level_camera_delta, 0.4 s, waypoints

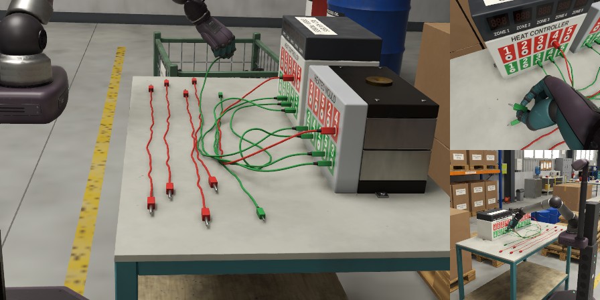R 19 429 1933, 14 81 57, 80 25 -55, 1, tips 16 35 124, 16 58 124, 7 45 63, -10 43 56, -22 42 51. Base. Camera 574, 2 36 93, 100 -5 0

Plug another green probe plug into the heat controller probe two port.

R553473452515546493499t501506498i501494498m500500500r500500500l500500500 B500500500
